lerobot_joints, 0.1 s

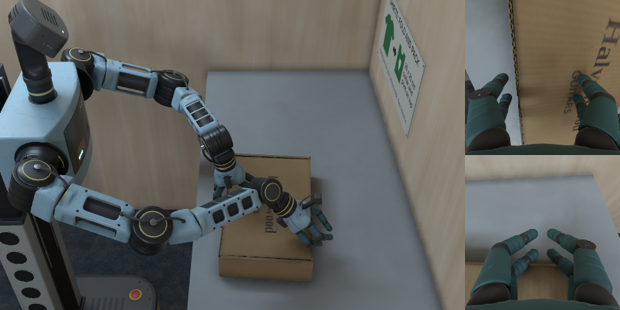R joints 67 17 -70 54 -148 54 -40, 745 -149 88, 71 -5 -70, -7 -100 0, 13, tips 18 -14 131, 19 15 131, -19 15 131, -19 -15 131. L joints 68 13 -77 84 -125 89 64, 526 -3 75, 26 -2 -97, 97 -5 26, 104, tips 18 61 131, 19 -60 132, -19 -60 132, -19 60 131. Torso joints 678. Base. Camera 515 -1126 1222, 0 75 -66, 100 -1 -1
{"right_j1.pos": 67.2, "right_j2.pos": 16.6, "right_j3.pos": -70.0, "right_j4.pos": 54.3, "right_j5.pos": -148.1, "right_j6.pos": 53.8, "right_j7.pos": -39.9, "right_grip.pos": 12, "right_thumb_x.pos": 18.5, "right_thumb_y.pos": -14.4, "right_thumb_z.pos": 130.6, "right_index_x.pos": 18.6, "right_index_y.pos": 14.6, "right_index_z.pos": 130.7, "right_middle_x.pos": -18.6, "right_middle_y.pos": 15.0, "right_middle_z.pos": 131.2, "right_ring_x.pos": -18.6, "right_ring_y.pos": -14.7, "right_ring_z.pos": 130.9, "left_j1.pos": 68.2, "left_j2.pos": 13.1, "left_j3.pos": -76.5, "left_j4.pos": 83.9, "left_j5.pos": -125.5, "left_j6.pos": 88.6, "left_j7.pos": 64.0, "left_grip.pos": 94, "left_thumb_x.pos": 18.4, "left_thumb_y.pos": 60.9, "left_thumb_z.pos": 131.1, "left_index_x.pos": 18.6, "left_index_y.pos": -59.8, "left_index_z.pos": 131.7, "left_middle_x.pos": -18.6, "left_middle_y.pos": -60.1, "left_middle_z.pos": 131.6, "left_ring_x.pos": -18.6, "left_ring_y.pos": 60.3, "left_ring_z.pos": 131.4, "t1.pos": 677.6, "forward.pos": 0.0, "left.pos": 0.0, "turn_left.pos": 0.0}

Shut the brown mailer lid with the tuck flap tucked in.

{"right_j1.pos": 66.7, "right_j2.pos": 17.0, "right_j3.pos": -70.2, "right_j4.pos": 55.9, "right_j5.pos": -148.2, "right_j6.pos": 54.0, "right_j7.pos": -39.8, "right_grip.pos": 12, "right_thumb_x.pos": 18.5, "right_thumb_y.pos": -14.6, "right_thumb_z.pos": 130.7, "right_index_x.pos": 18.6, "right_index_y.pos": 14.8, "right_index_z.pos": 130.7, "right_middle_x.pos": -18.6, "right_middle_y.pos": 15.0, "right_middle_z.pos": 130.9, "right_ring_x.pos": -18.6, "right_ring_y.pos": -16.6, "right_ring_z.pos": 131.2, "left_j1.pos": 68.0, "left_j2.pos": 13.1, "left_j3.pos": -76.6, "left_j4.pos": 84.3, "left_j5.pos": -125.0, "left_j6.pos": 89.8, "left_j7.pos": 65.1, "left_grip.pos": 93, "left_thumb_x.pos": 18.4, "left_thumb_y.pos": 59.7, "left_thumb_z.pos": 131.2, "left_index_x.pos": 18.6, "left_index_y.pos": -60.1, "left_index_z.pos": 131.6, "left_middle_x.pos": -18.6, "left_middle_y.pos": -60.0, "left_middle_z.pos": 131.7, "left_ring_x.pos": -18.6, "left_ring_y.pos": 59.9, "left_ring_z.pos": 132.0, "t1.pos": 677.1, "forward.pos": 0.0, "left.pos": 0.0, "turn_left.pos": 0.0}
